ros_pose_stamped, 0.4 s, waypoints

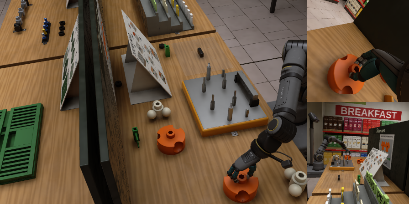R 445 338 66, -1 0 -100, 100 0 -1, 26, tips 13 19 105, 18 58 105, 3 57 105. Base. Camera 770 867 949, -9 -74 -67, -98 19 -8
pose: {position: {x: 0.4453, y: 0.3378, z: 0.0662}, orientation: {x: -0.707, y: -0.707, z: 0.003, w: 0.002}}
gripper: {position: 0.0257}
thumb: {thumb_x: 0.0130, thumb_y: 0.0192, thumb_z: 0.1047}
index: {index_x: 0.0182, index_y: 0.0576, index_z: 0.1053}
middle: {middle_x: 0.0033, middle_y: 0.0574, middle_z: 0.1054}
base: {forward: 0.0000, left: 0.0000, turn_left: 0.000}

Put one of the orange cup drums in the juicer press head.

pose: {position: {x: 0.4476, y: 0.3303, z: 0.1198}, orientation: {x: -0.701, y: -0.713, z: 0.003, w: 0.001}}
gripper: {position: 0.0100}
thumb: {thumb_x: 0.0141, thumb_y: 0.0356, thumb_z: 0.1006}
index: {index_x: 0.0177, index_y: 0.0465, index_z: 0.1025}
middle: {middle_x: 0.0032, middle_y: 0.0525, middle_z: 0.1035}
base: {forward: 0.0001, left: 0.0002, turn_left: 0.000}
